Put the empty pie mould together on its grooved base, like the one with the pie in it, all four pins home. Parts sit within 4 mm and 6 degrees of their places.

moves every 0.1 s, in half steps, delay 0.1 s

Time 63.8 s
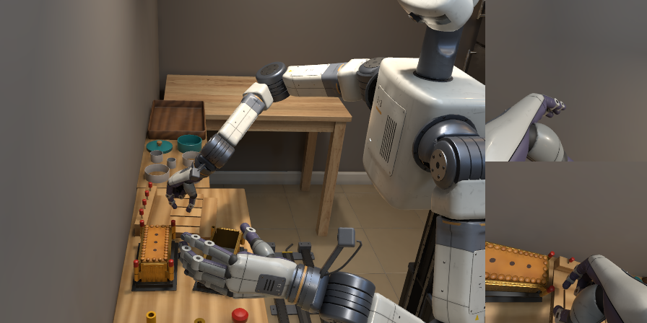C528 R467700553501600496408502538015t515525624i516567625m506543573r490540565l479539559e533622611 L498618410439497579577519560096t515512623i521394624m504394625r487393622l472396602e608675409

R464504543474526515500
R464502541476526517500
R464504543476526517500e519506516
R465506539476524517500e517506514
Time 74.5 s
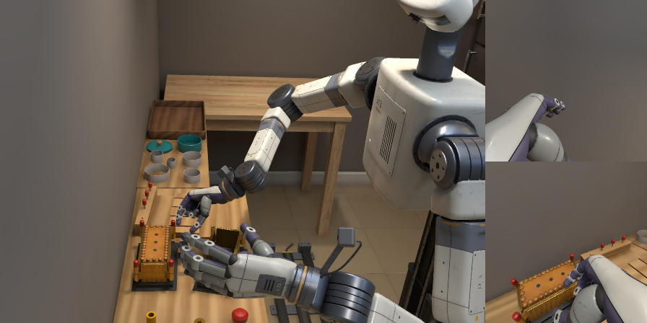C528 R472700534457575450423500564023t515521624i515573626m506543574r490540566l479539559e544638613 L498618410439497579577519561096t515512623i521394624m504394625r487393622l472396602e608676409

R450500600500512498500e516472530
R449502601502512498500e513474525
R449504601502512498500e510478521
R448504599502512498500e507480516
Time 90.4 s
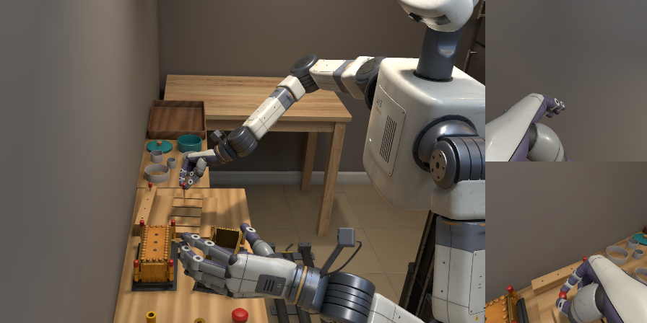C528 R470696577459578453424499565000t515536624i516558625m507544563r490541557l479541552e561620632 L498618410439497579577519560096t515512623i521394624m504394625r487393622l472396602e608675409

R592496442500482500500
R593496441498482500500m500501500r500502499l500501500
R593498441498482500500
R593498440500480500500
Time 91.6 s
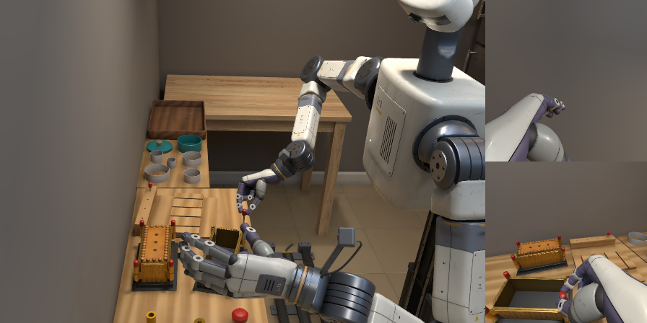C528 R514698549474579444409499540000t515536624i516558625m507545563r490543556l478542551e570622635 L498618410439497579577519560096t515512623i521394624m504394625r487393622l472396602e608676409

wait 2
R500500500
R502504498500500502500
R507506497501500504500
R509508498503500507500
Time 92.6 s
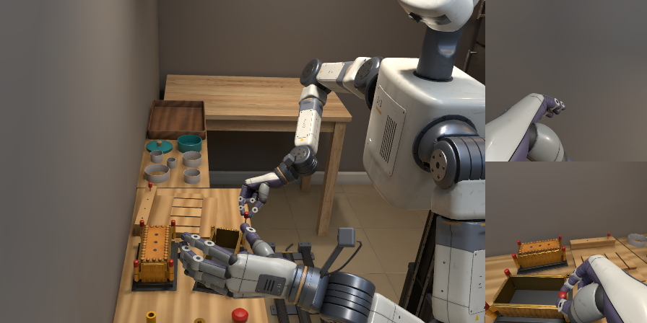C528 R516700548471578445409495540000t515536624i516558625m507545563r490543556l478542551e570624634 L498618410439497579577519561096t515512623i521394624m504394625r487393622l472396602e608675409

R500512502
R500514500t505526489
R500514500
R500512500
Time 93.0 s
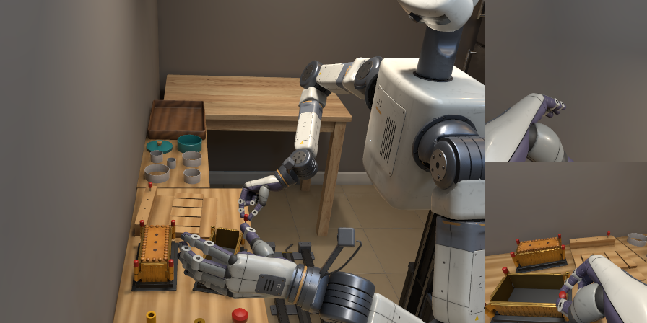C528 R516702549471578445409494540000t515536624i516558625m507545563r490543556l478542551e569625634 L498618410439497579577519561096t515512623i521394624m504394625r487393622l472396602e608675409

R500512502
R498512502
R498512502
R500510500
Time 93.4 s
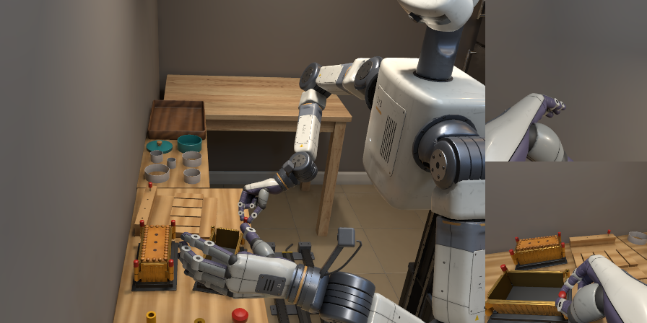C528 R516705549471578445409494540000t517536624i516558625m507545563r490543556l478542551e569627633 L498618410439497579577519561096t515512623i521394624m504394625r487393622l472396602e608675409

R500508500
R500506500
R500508500t502526489
R500512502
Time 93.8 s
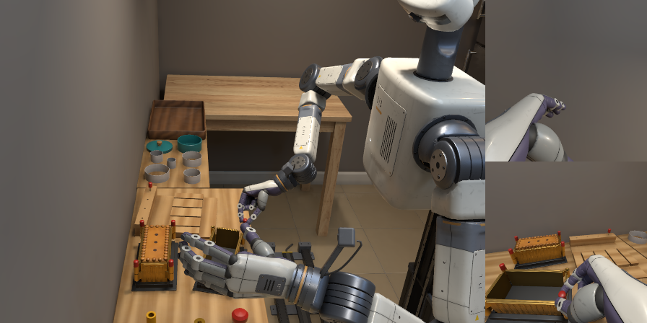C528 R515706549470578445409494540000t517536624i516558625m507545563r490543556l478542551e569627633 L498618410439497579577519561096t515512623i521394624m504394625r487393622l472396602e608675409

R500500500
hold
hold
hold
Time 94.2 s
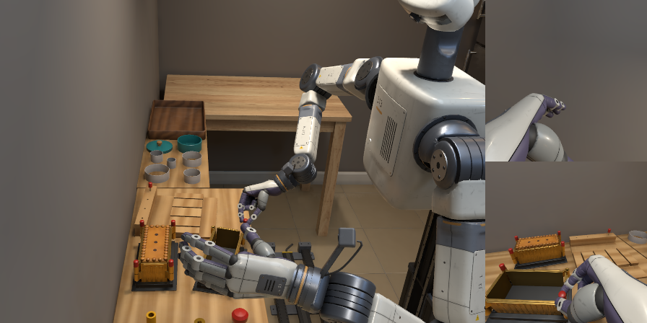C528 R516706549471578445409494540000t517536624i516558625m507545563r490543556l478542551e569627633 L498618410439497579577519561096t515512623i521394624m504394625r487393622l472396602e608675409

hold
hold
R502496498t501525488
R500492498
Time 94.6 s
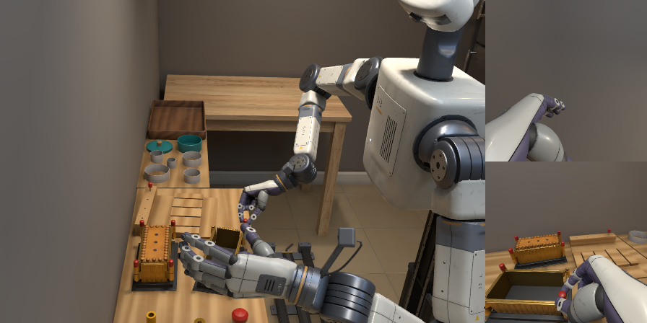C528 R516706549471578445409494540000t517536624i516558625m507545563r490543556l478542551e569628633 L498618410439497579577519561096t515512623i521394624m504394625r487393622l472396602e608675409

R500492498
R500494500
hold
hold
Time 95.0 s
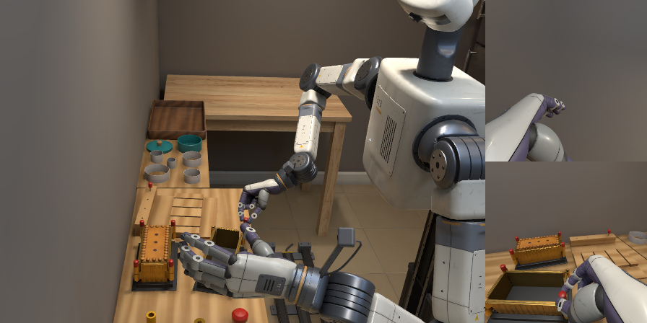C528 R516705549471578445409494540000t516536623i516558625m507545563r490543556l478542551e569627633 L498618410439497579577519561096t515512623i521394624m504394625r487393622l472396602e608675409

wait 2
R503502505
R503504507
R496504507
R490502506
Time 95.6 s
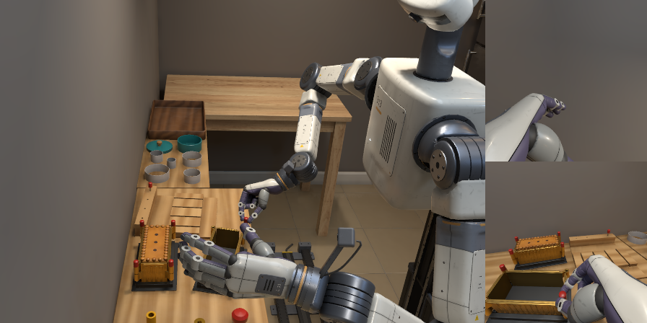C528 R516705549471578445409494540000t516536623i516558625m507545563r490543556l478542551e570627634 L498618410439497579577519561096t515512623i521394624m504394625r487393622l472396602e608675409

R488500508
R492500507
R498500502
R502500498
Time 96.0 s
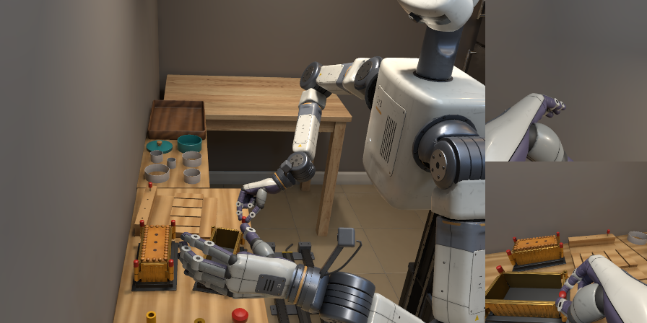C528 R514705550471578445409494540000t516536623i516558625m507545563r490543556l478542551e570626634 L498618410439497579577519561096t515512623i521394624m504394625r487393622l472396602e608675409

R507502495
hold
hold
R500502498
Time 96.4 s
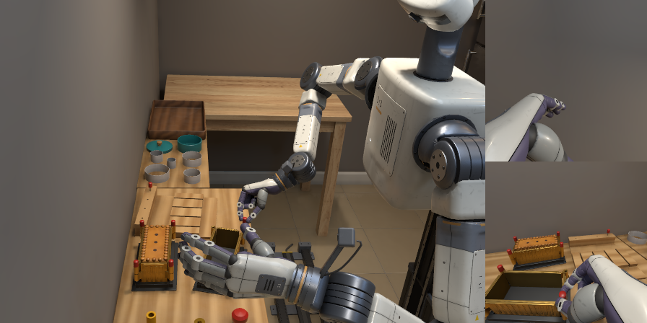C528 R515705550471578445409494540000t516536623i516558625m507545563r490543556l478542551e570627634 L498618410439497579577519561096t515512623i521394624m504394625r487393622l472396602e608675409

R500504500
R500506500
R498508500
R498508500
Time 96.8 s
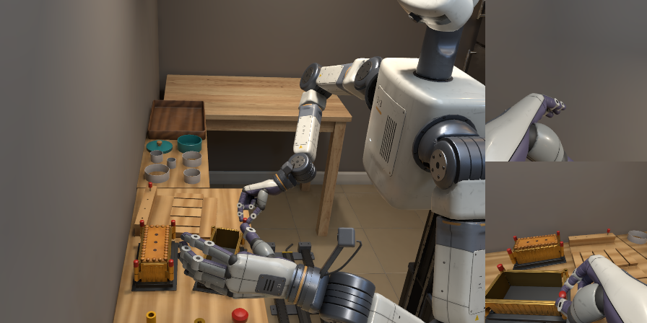C528 R515706550471578445409494540000t516536623i516558625m507545563r490543556l478542551e570627633 L498618410439497579577519561096t515512623i521394624m504394625r487393622l472396602e608675409

R498510502
R500510502
R500512500t501525489i505475488
R498512498
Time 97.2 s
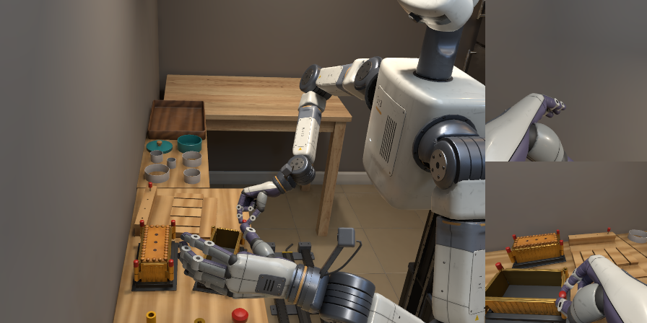C528 R515708550471578445409494540000t516536623i516558625m507545563r490543556l478542551e569628633 L498618410439497579577519561096t515512623i521394624m504394625r487393622l472396602e608675409

R498514498
R498512498
R500510498
R500510500
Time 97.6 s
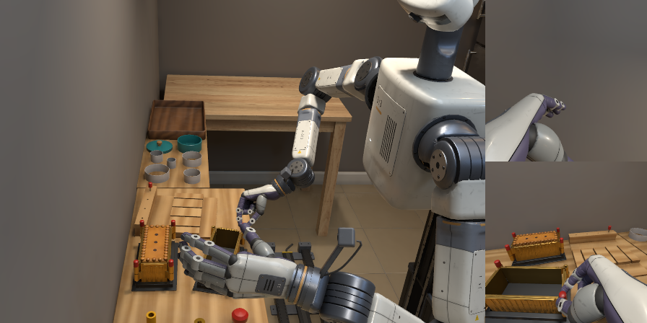C528 R515711550471578445409494540000t516536623i516558625m507545563r490543556l478542551e569630632 L498618410439497579577519561096t515512623i521394624m504394625r487393622l472396602e608675409

R500510500
R500510500
R500510500
R500508500
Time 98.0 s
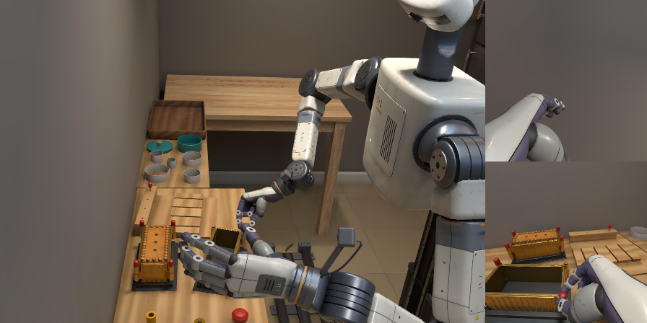C528 R515712549471578445409494540000t515536623i516558625m507545563r490543556l478542551e569631631 L498618410439497579577519561096t515512623i521394624m504394625r487393622l472396602e608675409

hold
hold
R502504500t501515495i503484494
Rt500503499i500497499
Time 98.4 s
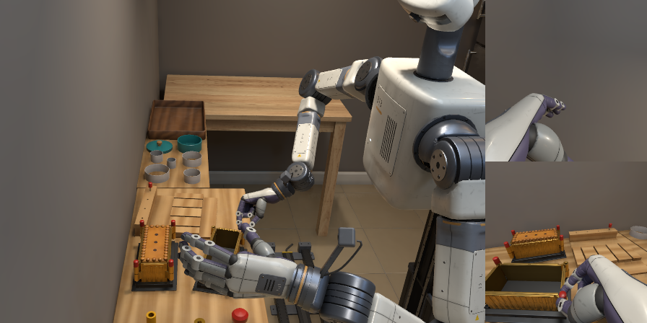C528 R515713550471578445409494540000t515536623i516558625m507545563r490543556l478542551e569631631 L498618410439497579577519560096t515512623i521394624m504394625r487393622l472396602e608675409

R502502498t500498500i500502500
Rt499497500i499504500
R500498498t500491500i500508500m500500502r500499501l500499501
R498490500t500485500i500515500m500501504r500499502l500500503
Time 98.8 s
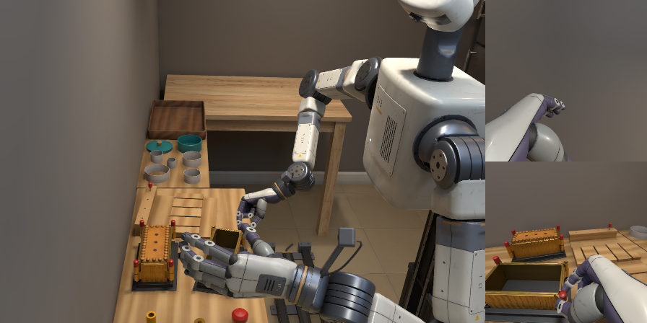C528 R515713549471578445409494540004t515534624i516560625m507545563r490543556l478542551e569632631 L498618410439497579577519561096t515512623i521394624m504394625r487393622l472396602e608675409

R498472500t500488500i500511500m499500505r500498506l501498505
R497458503m499500506r500499504l501499503
R486446515500504500500m499499505r500498506l501498505
R469444530500508500500t500500501m500499505r500499505
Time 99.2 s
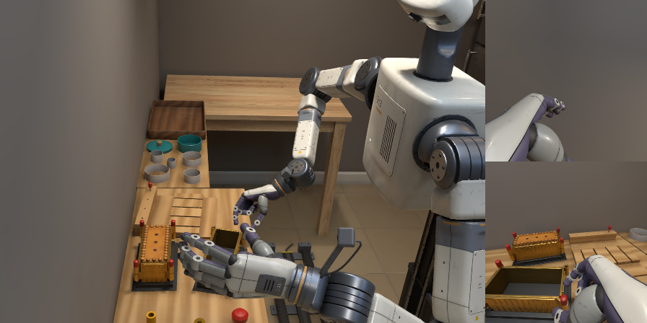C528 R515709549471578445409494540023t515521624i516573625m506545568r490541560l478540555e570629632 L498618410439497579577519561096t515512623i521394624m504394625r487393622l472396602e608675409

R444458551498516500500m500499504e501456515
R426480568498520498500m500500502l500500502e496464509
R417494578498524498500m500500501r500500501
R415498580498524498500
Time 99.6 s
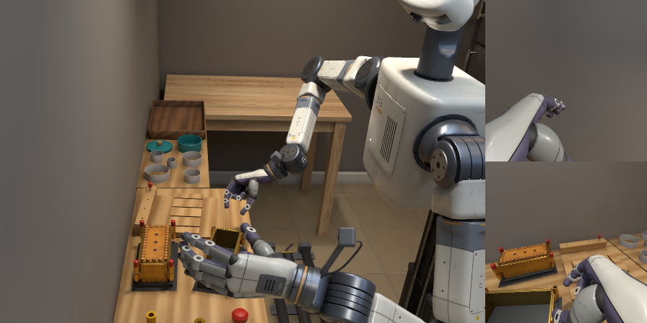C528 R505701558466578447413495548023t515521625i516573625m506544573r490540565l479539559e570621635 L498618410439496579577519561096t515512623i521394624m504394625r487393622l472396602e608675409

R417498580498526500500
R415498580498526500500
R415500580498526500500
R415502580500524498500
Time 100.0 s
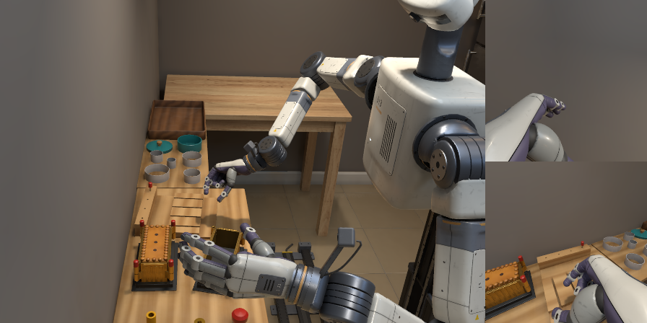C528 R488700574459578453422497563023t515521625i516573625m506544574r490540566l478539560e569619636 L498618410439497579577519561096t515512623i521394624m504394625r487393622l472396602e608675409

R415502578500524498500
R415502580500524498500e470506487
R415504578498526500500e467508484
R415506580498526500500m500500501e463512482
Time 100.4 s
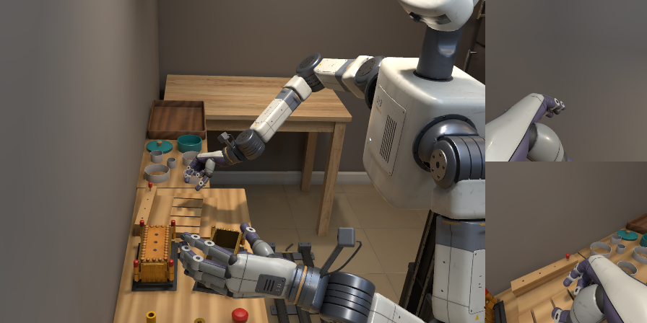C528 R471701590452578459433498574023t515521625i516573625m506544574r490540566l478539560e565620634 L498618410439497579577519561096t515512623i521394624m504394625r487393622l472396602e608675409

R415508578498524500500e460518477
R417508578500524500500
R425508570500522500500
R438514558500520498500
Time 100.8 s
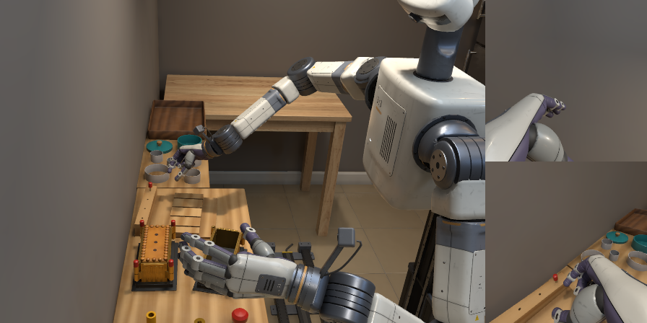C528 R454702606446578466446499584023t515521625i516573625m506544574r490540566l478539560e558623630 L498618410439497579577519561096t515512623i521394624m504394625r487393622l472396602e608675409

R454518541500514500500
R472522527500510500500
R487518512
hold
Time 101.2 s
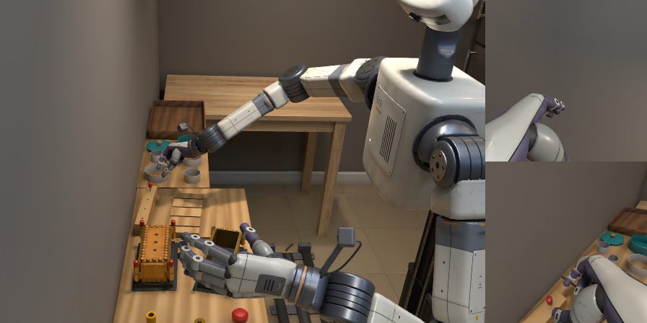C528 R445705615444578471455500589023t515521625i516573625m506544574r490540566l478539560e551627625 L498618410439497579577519561096t515512623i521394624m504394625r487393622l472396602e608675409

hold
hold
R489514495t500506500i500497501
R476532489
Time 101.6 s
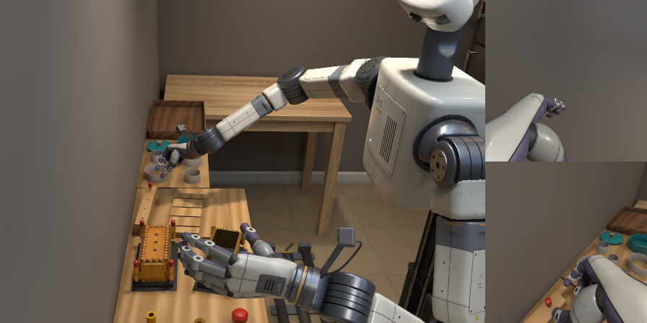C528 R444707616443578472456500590023t515521625i516573625m506544574r490540566l478539560e551628624 L498618410439497579577519561096t515512623i521394624m504394625r487393622l472396602e608675409

R467544483i500496500
R467544483t500505500i500494500
R472534486500500500500t500505500i500494500e469522463
R484522490t500505500i500495500
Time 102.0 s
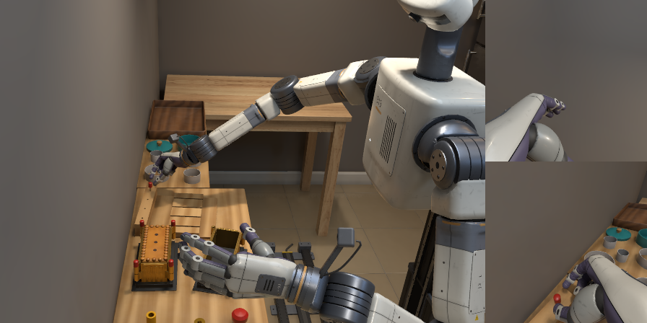C528 R438715613444578472456500590013t515528625i516568626m506544574r490540566l478539560e546634617 L498618410439497579577519561096t515512623i521394624m504394625r487393622l472396602e608675409

R492508498t500504500i500494500
Rt500505500i500494500
R500502500t500505500i500494500
Rt499505500i500493500
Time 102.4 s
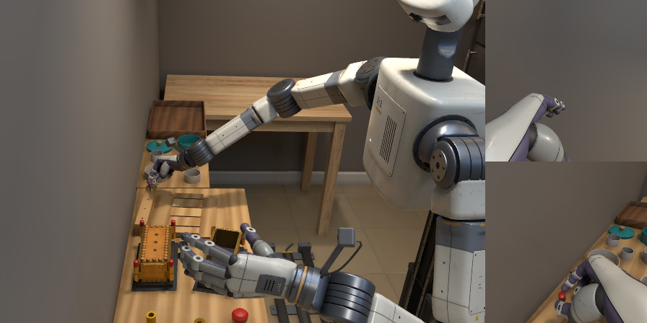C528 R436717612443578472456500590004t516534625i516561626m506544574r490540566l478539560e543635614 L498618410439497579577519561096t515512623i521394624m504394625r487393622l472396602e608675409

Rt499501499i500497499
Rt501511496i502488496m500500498r500500499l501500499
Rt502522491i504479490m500500497r500500497l501500497
R500490500t503529487i505473487
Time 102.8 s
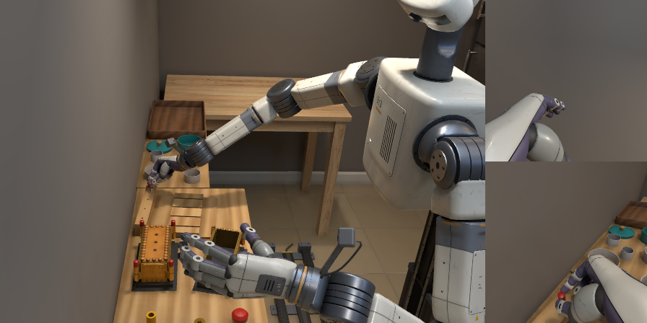C528 R436717612444578472456500590001t515535624i516558626m506544574r490540565l479539559e543635614 L498618410439497579577519561096t515512623i521394624m504394625r487393622l472396602e608675409

R500474500m500500497r500500497l501500497
R500452502t504528488m500500497r500500497l501500497
R500436500m500500497
R508428493500498500500m500500497r500500497l500500498
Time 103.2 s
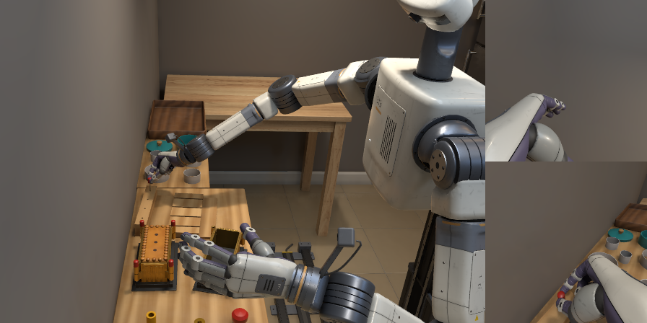C528 R436711612444578472456500590000t515536624i517557625m506544570r490540561l479539555e544633616 L498618410439497579577519560096t515512623i521394624m504394625r487393622l472396602e608675409

R522434476500492500500m500500497r500501497l500500498e522456538
R540448456500488500500
R559466437500484498500m500500497r500501498l500501498
R572480426500480498500
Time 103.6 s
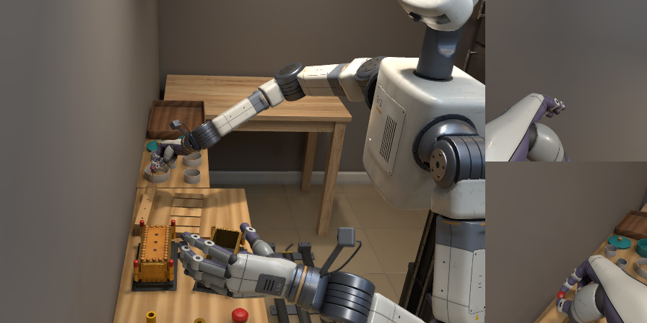C528 R442699606445578470451500587000t515536624i517557625m506544567r490541558l479539553e548625623 L498618410439497579577519560096t515512623i521394624m504394625r487393622l472396602e608675409

R574486422500478498500
R575490420500478498500m500501497r499501499l500501499
R573490420500480498500e523486517
R575492418500480498500e519488514
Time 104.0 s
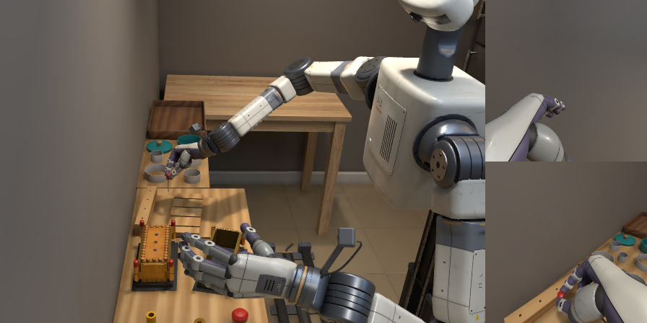C528 R457696591451579463440500580000t515536624i517557625m506545563r490541557l478541552e556622629 L498618410439496579577519560096t515512623i521394624m504394625r487393622l472396602e608675409

R573492418502478500500t505527488r500501499l500501499e518492512
R575494420502478500500e518496510
R575496420500478498500
R574496422500480498500
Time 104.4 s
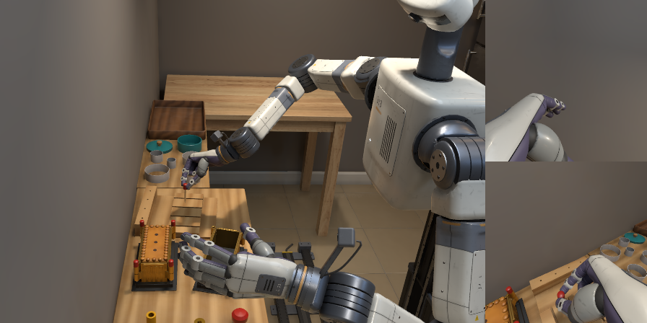C528 R472694574456579458429499570000t516536624i517557625m506545562r490542556l478542551e559620632 L498618410439497579577519560096t515512623i521394624m504394625r487393622l472396602e608675409

R575498420502478498500
R568500423502480500500
R560506431500482498500
R546512447500486498500
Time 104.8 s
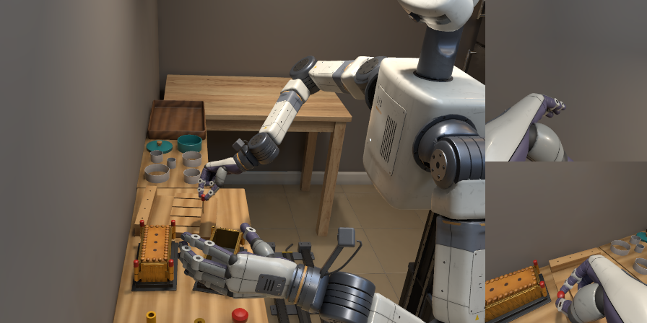C528 R486694559463580453420498560000t516536624i517557625m506545562r490542556l478542551e561622632 L498618410439497579577519561096t515512623i521394624m504394625r487393622l472396602e608675409

R532518464500490500500e492512492
R519520480500494500500
R508512492
hold
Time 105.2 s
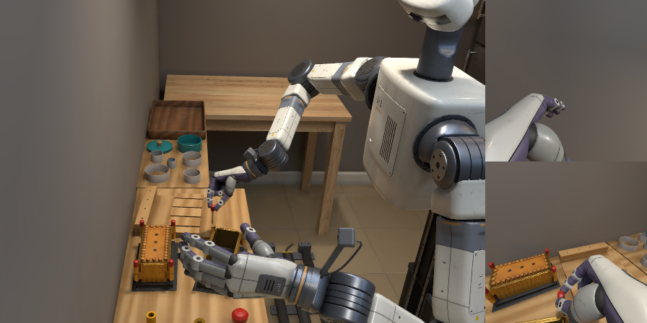C528 R492697552466581451417499555000t516536624i517557625m506545562r490542556l478542551e560624630 L498618410439497579577519561096t515512623i521394624m504394625r487393622l472396602e608675409

hold
R500500502
R501504504496500499500
R503506507494500499500
R504508509494500501500
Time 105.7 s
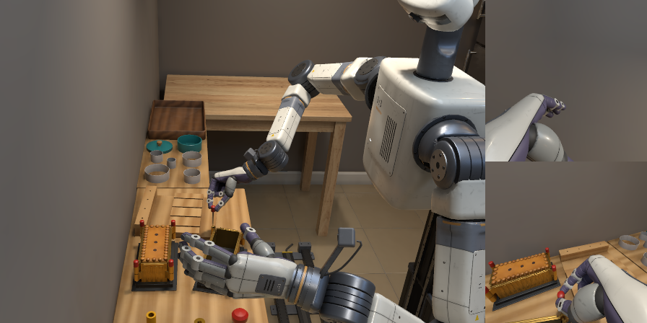C528 R492698553467580450417500555000t516536624i517557625m506545562r490542556l478542551e560625630 L498618410439497579577519561096t515512623i521394624m504394625r487393622l472396602e608675409

R504510509494500501500
R503512505
R500512502
R500512500
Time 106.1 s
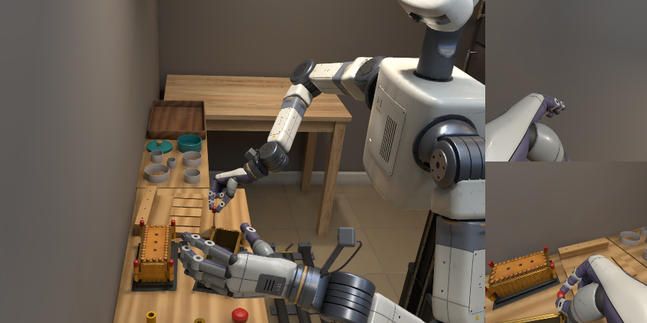C528 R493700554467578447417502555000t516536624i517557625m506545562r490542556l478542551e561624631 L498618410439497579577519560096t515512623i521394624m504394625r487393622l472396602e608675409

R500512500
R500512500t505528488r500501500
R500514500
R500514500
